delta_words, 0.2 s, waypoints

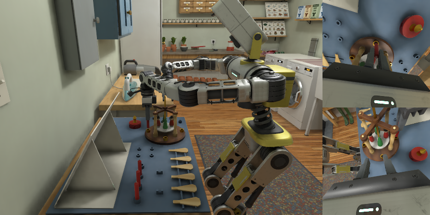R 37 400 1193, 1 70 -71, -100 0 -1, 39. L -71 451 1053, 0 100 0, -1 0 100, 13. Base. Camera 562, 0 35 94, 100 0 0

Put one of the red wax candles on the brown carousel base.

L left 1 down 12 near 1 close 12 B500500500
